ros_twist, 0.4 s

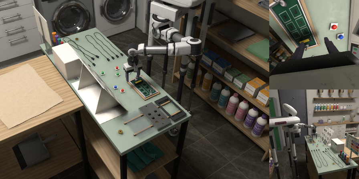R 603 40 74, -1 0 -100, 89 -45 -1, 67. Base. Camera 1744 911 1287, -59 -44 -68, -61 79 2

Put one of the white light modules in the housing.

twist: {linear: {x: 0.168, y: -0.039, z: -0.028}, angular: {x: -0.02, y: -0.01, z: -0.48}}
gripper: {position: 0.067}
cmd_vel: {linear: {x: 0.000, y: 0.000}, angular: {z: 0.000}}
